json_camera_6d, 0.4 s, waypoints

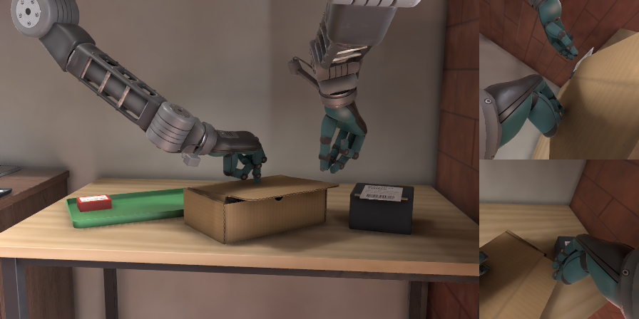R 171 9 978, -28 93 22, 74 6 67, 4, tips 15 38 125, 24 56 126, 6 56 126, -10 40 66. L 33 39 1064, 34 74 58, -87 49 -11, 0, tips 21 -44 80, 17 -48 125, 6 -44 74, -10 -40 66. Base. Camera 1095, 0 -99 -17
{"right": {"position": [0.171, 0.009, 0.978], "rotation": [-0.617, -0.352, 0.704, 0.736, 0.059, 0.674], "gripper": 0.004, "thumb": [0.015, 0.038, 0.125], "index": [0.024, 0.056, 0.126], "middle": [0.006, 0.056, 0.126], "ring": [-0.010, 0.040, 0.066]}, "left": {"position": [0.033, 0.039, 1.064], "rotation": [0.366, 0.465, -0.806, -0.866, 0.487, -0.113], "gripper": 0.000, "thumb": [0.021, -0.044, 0.080], "index": [0.017, -0.048, 0.125], "middle": [0.006, -0.044, 0.074], "ring": [-0.010, -0.040, 0.066]}, "base": [0.000, 0.000, 0.000]}

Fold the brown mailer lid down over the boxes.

{"right": {"position": [0.113, 0.028, 0.941], "rotation": [-0.562, -0.184, 0.806, 0.803, 0.114, 0.586], "gripper": 0.004, "thumb": [0.015, 0.038, 0.125], "index": [0.023, 0.056, 0.125], "middle": [0.006, 0.056, 0.125], "ring": [-0.010, 0.040, 0.065]}, "left": {"position": [0.033, 0.042, 1.064], "rotation": [0.359, 0.473, -0.804, -0.872, 0.477, -0.108], "gripper": 0.000, "thumb": [0.021, -0.044, 0.081], "index": [0.017, -0.048, 0.125], "middle": [0.006, -0.044, 0.074], "ring": [-0.010, -0.040, 0.067]}, "base": [0.000, 0.000, 0.000]}
